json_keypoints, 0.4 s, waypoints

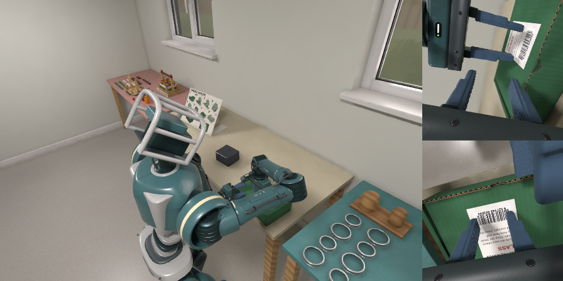R 460 -39 909, 0 0 -100, 5 100 0, 40. L 402 14 939, 98 -3 -17, -17 1 -99, 49. Base. Camera -177 -657 1829, 44 71 -55, 82 -57 -8
{"right": {"points": [460.3, -38.6, 1029.5, 458.2, -68.7, 909.5, 461.3, -8.7, 909.4]}, "left": {"points": [283.5, 17.7, 959.6, 395.8, 13.9, 905.1, 407.6, 13.4, 972.9]}, "base": [0.0, 0.0, 0.000]}

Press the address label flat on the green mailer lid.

{"right": {"points": [508.1, -40.0, 1123.5, 505.0, -97.0, 1003.6, 509.8, 16.5, 1003.4]}, "left": {"points": [271.0, 55.7, 1023.5, 381.5, 51.8, 958.5, 396.9, 51.4, 1047.5]}, "base": [0.2, 0.3, 0.000]}
